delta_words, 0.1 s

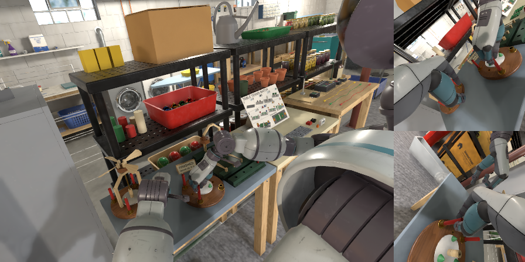R -68 669 744, -22 93 28, -81 -2 -58, 1, tips 21 41 153, 24 70 155, 9 56 79. L -205 618 649, -19 94 27, 6 28 -96, 16, tips 21 -33 153, 23 -84 155, 9 -54 93. Base. Camera 1546, -5 46 89, 99 11 0

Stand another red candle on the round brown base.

R right 1 down 4 away 1 close 1t501510497i502489496m500500500 L right 0 open 1t500500500i500500500m500500500 B500500500
